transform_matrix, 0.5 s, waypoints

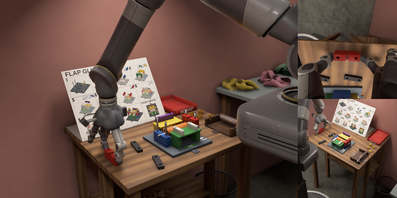R 600 232 37, 2 0 -100, 99 -11 2, 74, tips 0 -51 176, 30 118 163, 0 47 178, -30 116 164. Base. Camera -238 735 547, 74 -60 -32, -64 -77 -4
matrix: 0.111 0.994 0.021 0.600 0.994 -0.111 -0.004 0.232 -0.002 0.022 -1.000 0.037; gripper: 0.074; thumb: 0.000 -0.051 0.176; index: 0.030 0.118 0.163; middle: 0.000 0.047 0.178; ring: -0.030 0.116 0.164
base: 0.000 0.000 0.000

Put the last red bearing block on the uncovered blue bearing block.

matrix: 0.111 0.994 0.022 0.588 0.994 -0.111 -0.004 0.167 -0.001 0.022 -1.000 0.090; gripper: 0.059; thumb: 0.000 -0.034 0.174; index: 0.030 0.107 0.171; middle: 0.000 0.023 0.174; ring: -0.030 0.101 0.174
